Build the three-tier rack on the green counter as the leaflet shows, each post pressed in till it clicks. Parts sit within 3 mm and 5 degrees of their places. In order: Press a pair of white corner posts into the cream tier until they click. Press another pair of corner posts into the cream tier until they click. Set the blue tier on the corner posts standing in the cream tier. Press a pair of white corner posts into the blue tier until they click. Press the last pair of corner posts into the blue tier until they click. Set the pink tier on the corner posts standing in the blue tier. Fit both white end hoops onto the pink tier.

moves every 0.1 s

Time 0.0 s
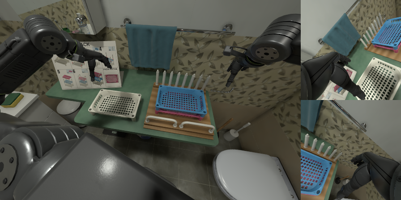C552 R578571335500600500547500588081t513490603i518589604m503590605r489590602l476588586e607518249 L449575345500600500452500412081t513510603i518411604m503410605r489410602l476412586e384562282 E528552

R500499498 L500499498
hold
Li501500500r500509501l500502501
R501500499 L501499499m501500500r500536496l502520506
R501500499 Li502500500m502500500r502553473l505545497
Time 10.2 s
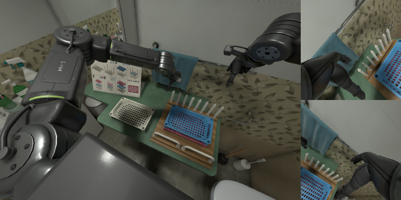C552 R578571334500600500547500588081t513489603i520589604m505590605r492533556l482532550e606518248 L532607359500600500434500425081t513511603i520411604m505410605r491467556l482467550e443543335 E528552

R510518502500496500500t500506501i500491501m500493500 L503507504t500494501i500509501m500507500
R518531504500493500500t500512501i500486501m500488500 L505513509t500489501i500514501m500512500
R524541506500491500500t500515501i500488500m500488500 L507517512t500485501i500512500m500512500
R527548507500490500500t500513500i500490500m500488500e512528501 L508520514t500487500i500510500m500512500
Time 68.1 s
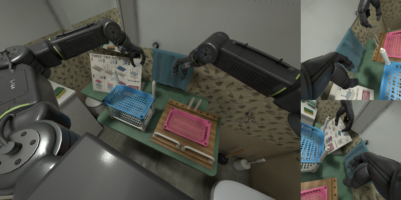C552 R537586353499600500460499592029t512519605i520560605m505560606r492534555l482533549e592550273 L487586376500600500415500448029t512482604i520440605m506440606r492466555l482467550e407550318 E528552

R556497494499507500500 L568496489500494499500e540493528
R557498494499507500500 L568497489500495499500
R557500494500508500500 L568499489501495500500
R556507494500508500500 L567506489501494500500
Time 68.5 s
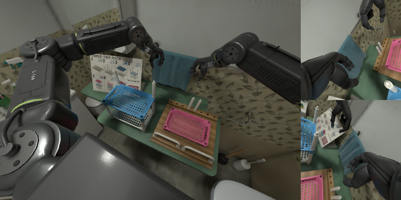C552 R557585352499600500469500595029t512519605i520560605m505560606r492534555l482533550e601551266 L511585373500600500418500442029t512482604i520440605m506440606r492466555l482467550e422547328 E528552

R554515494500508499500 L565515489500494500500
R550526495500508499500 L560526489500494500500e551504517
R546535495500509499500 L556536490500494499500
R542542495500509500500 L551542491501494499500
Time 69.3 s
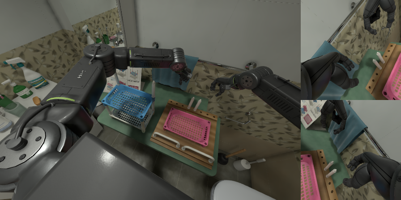C552 R589612350499600500488500599029t512519605i520560605m505560606r492534555l482533550e610564254 L550611368499600499428499431029t512482604i520440605m506440606r492466555l482467550e457556336 E528552

R539547496500509499500e500519494 L546549492500495499500e555526492
R538547495500508500500e498518496 L545548493501494499500
R536544495501508500500 L543546493501494500500
R530537496501507499500 L535538494501495500500
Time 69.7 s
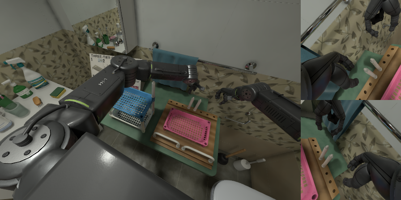C552 R602629348499600500499500600029t512518605i520560605m505560606r492534555l482533550e610570252 L566628365499600499432499426029t512482604i520440605m506440606r492466555l482467550e475565333 E528552

R522527497501505499500 L526529495
R512514498 L513516497501498499500
L504507499
R499500499
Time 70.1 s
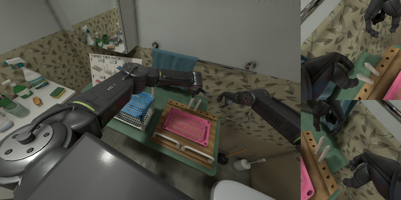C552 R607634348500600500502500600029t512518605i520560605m505560606r492534555l482533550e609574251 L571634365500600500434500425029t512482604i520440605m506440606r492466555l482467550e484570329 E528552

hold
hold
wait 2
R498498500
R497498500
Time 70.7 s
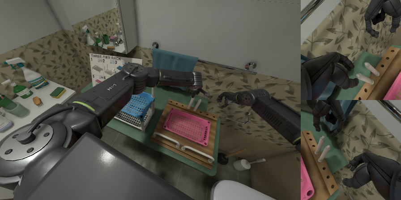C552 R607634348500600500502500600029t512518605i520560605m505560606r492534555l482533550e609574251 L571634365500600500434500425029t512482604i520440605m506440606r492466555l482467550e484570329 E528552

hold
hold
hold
L499509500
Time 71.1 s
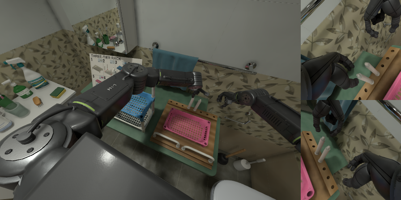C552 R607634348500600500502500600029t512518605i520560605m505560606r492534555l482533550e609574251 L571634365500600500434500425029t512482604i520440605m506440606r492466555l482467550e484570329 E528552

L499520500
L498531500
L498536499
L498538499
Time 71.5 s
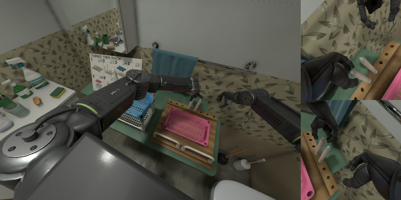C552 R607634348500600500502500600029t512518605i520560605m505560606r492534555l482533550e609574252 L571645365500600499434499425029t512482604i520440605m506440606r492466555l482467550e487575326 E528552

L499538499
L499533499
L499526498
L498515498
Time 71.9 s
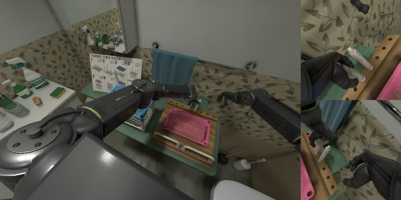C552 R607634348500600500502500600029t512518605i520560605m505560606r492534555l482533550e609574252 L571657365500600499434499425029t512482604i520440605m506440606r492466555l482467550e491582321 E528552

hold
L498501499
hold
hold
Lt500498501i500503500m500504500
